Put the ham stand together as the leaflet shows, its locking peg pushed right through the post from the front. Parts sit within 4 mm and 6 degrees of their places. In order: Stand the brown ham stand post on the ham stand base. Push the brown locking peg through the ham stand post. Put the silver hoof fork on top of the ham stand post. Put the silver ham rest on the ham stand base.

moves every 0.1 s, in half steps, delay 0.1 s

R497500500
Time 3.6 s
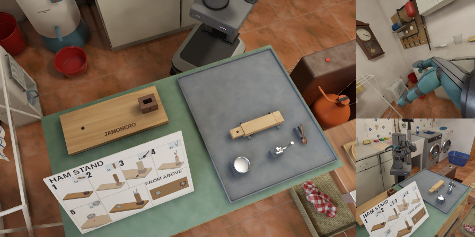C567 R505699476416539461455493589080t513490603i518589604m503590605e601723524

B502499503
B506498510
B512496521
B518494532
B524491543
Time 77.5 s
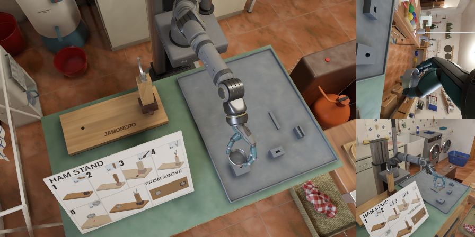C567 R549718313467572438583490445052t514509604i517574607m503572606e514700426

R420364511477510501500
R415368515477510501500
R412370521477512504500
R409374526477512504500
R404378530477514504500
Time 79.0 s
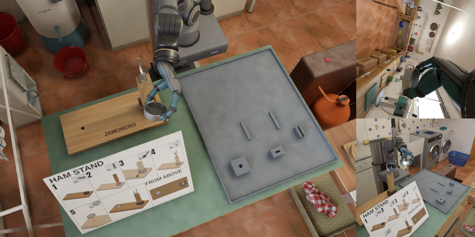C567 R486664329443547433565476428052t513508604i517574607m504572606e496683447

R361560517510522496500e455508515
R364574515513520494500e454512511
R370586515515520493500e455514510
R374592517516518491500
R381600519516518491500
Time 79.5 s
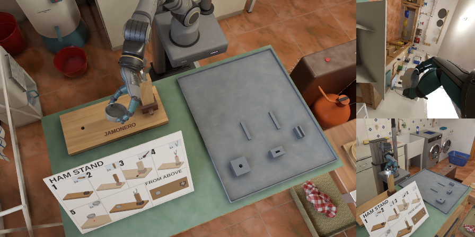C567 R459677333436553445554480418052t513508604i517574607m504572606e488684450

R387604519516518488500
R392608522516518488500
R396612527518516487500
R400616531518516487500
R407620533518516487500
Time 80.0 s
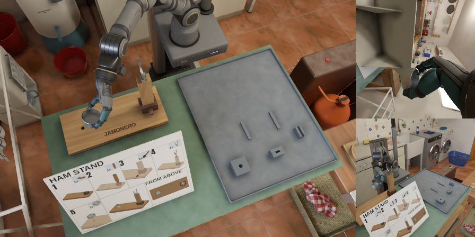C567 R435700338435565460542486410052t513508604i517574607m504572606e479688451

R413624534519516486500
R418626537518514484500
R425630542518514484500
R430632545518514484500
R440632544518514484500
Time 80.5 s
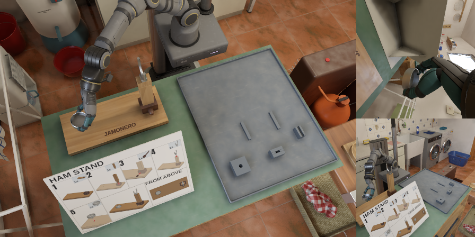C567 R421722345438574473533493406052t513508604i517574607m504572606e473692452

R446628542518512484500
R458614534515510487500
R468596528511508491500
R482570516506504495500
R492546509
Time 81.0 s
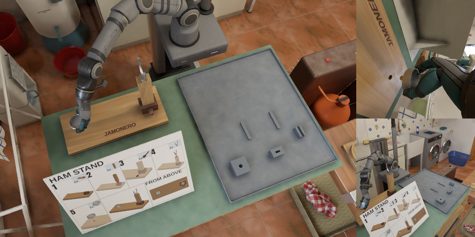C567 R412745352444581485525499403052t513508604i517574607m504572606e468698452

hold
R501510502
hold
hold
hold
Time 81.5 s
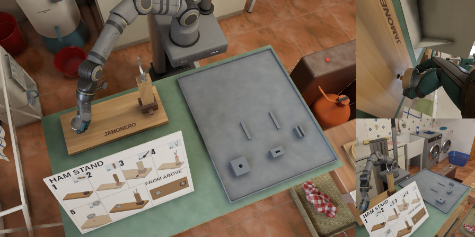C567 R411749353444582486525500403052t513508604i517574607m504572606e466699452

hold
hold
R502498499
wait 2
R503500497502500499500
R505504496500500497500
R505510496500500494500
R503512497
R502514499
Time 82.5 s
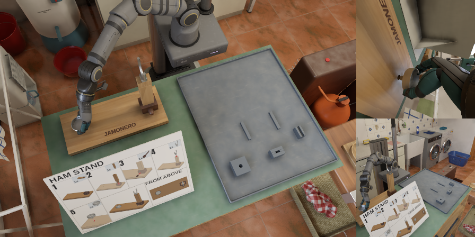C567 R411750353446583486525500403052t513508604i517574607m504572606e466699452

R502514499
R502514499
R502514499t500514499
R502514499
R502516499
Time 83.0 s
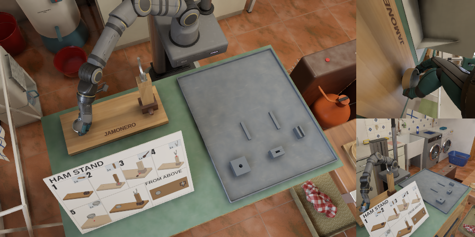C567 R411753353446583486525500403052t513508604i517574607m504572606e465700451

R502516499
R502516499
R502514499
R502512499
R502508499
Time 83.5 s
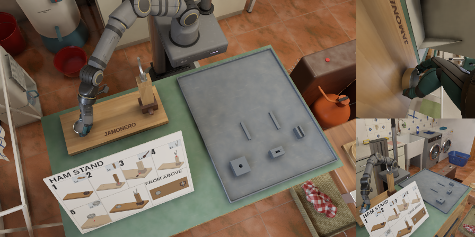C567 R411756353446583486525500403052t513508604i517574607m504572605e465701451

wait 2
R502500499t500511499i500499500m500492499
R503496500t500504500i500499500m500497500
Rt500499500i500501500m500501500
Rt500499500i500502500m500501500
Rt500498500i500503500m500502500
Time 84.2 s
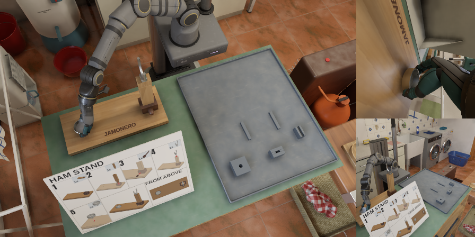C567 R412757353446583486525500403055t513506604i517575607m503574606e465701451

Rt500498500i500503500m500502500
Rt500493500i500505500m500507500
Rt500492500i500507499
Ri500506499
R503496500t500495500i500507498m500504500
R513480502t500495500i500506498m500505500e502490509
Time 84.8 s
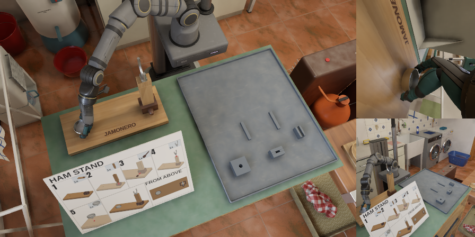C567 R412756353446583486525500403070t512498605i517583606m503580606e465701451

R525460507t500496500
R535442512i500502500
R539428517i501500500
R537420524i500498501
R535412531
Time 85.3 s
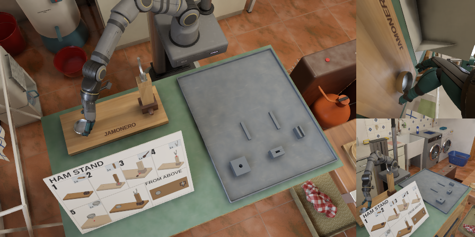C567 R416749354446583486525499403080t512493604i518587605m503585606e467696454

R532408536
R530410538
R523424533
R517442525
R510466515
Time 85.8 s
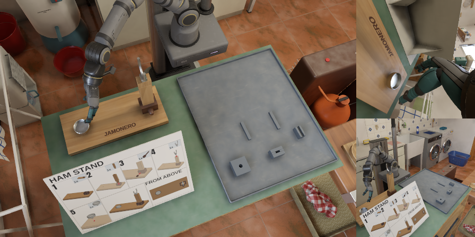C567 R422733361446583486525499403078t512493604i517584606m503585606e474687461

R507482508
hold
hold
hold
hold
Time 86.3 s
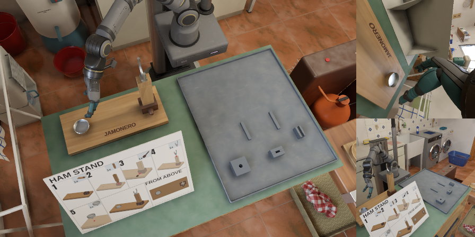C567 R423728363446583486525500403078t512493604i517584606m503585606e476685463

hold
hold
hold
hold
hold
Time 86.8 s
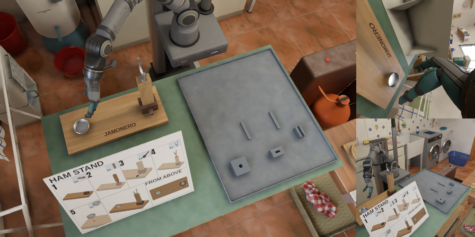C567 R423728363446583486525500403078t512493604i517584606m503585606e476685463

hold
hold
hold
hold
hold
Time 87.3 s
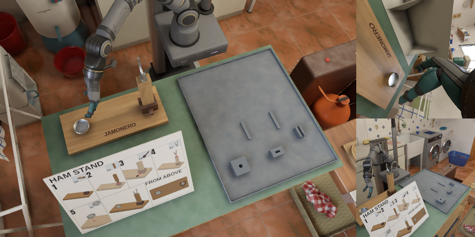C567 R423728363446583486525500403078t512493604i517584606m503585606e476685463

done
